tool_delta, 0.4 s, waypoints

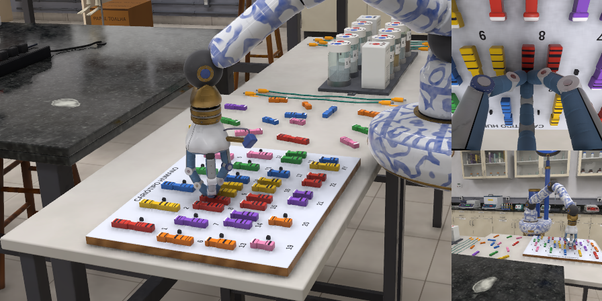R -64 610 1387, -1 100 1, -80 0 -60, 0, tips 0 -8 144, 7 4 144, -7 4 145. Base. Camera 1506, -2 35 93, 100 5 0

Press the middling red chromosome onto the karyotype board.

R501500517500500501508t500514492i480489485m520489485 B500500500
